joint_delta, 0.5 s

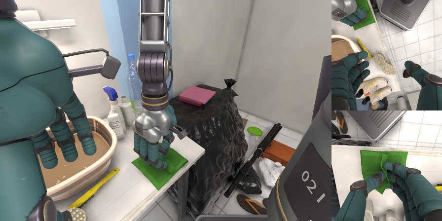R joints 26 53 8 126 73 -23 -144, 483 -258 40, 3 4 -100, 66 75 5, 0, tips 0 -14 233, 37 1 232, 0 14 236, -37 4 233. L joints 0 45 24 110 -51 48 -3, 601 2 287, 0 0 -100, -45 89 0, 126, tips 0 78 232, 37 -76 235, 0 -76 235, -37 -76 235. Torso joints 192. Camera 425 146 519, 4 -84 -54, -100 -2 -4

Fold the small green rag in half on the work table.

R504509520492514482559500t500513494i500500500m500489497r500500500 L500501499500499499501501t500500500i500500500m500500500r500500500 T501
